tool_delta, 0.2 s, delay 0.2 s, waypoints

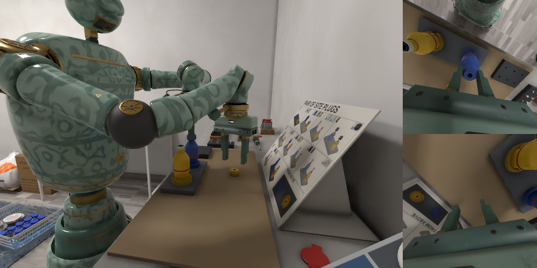R 93 191 540, 0 100 0, -81 0 59, 47. L -36 161 697, 0 100 1, -2 -1 100, 32. Camera 303, 0 22 98, 100 1 0

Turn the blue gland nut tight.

R500500500 L501499501501499559469
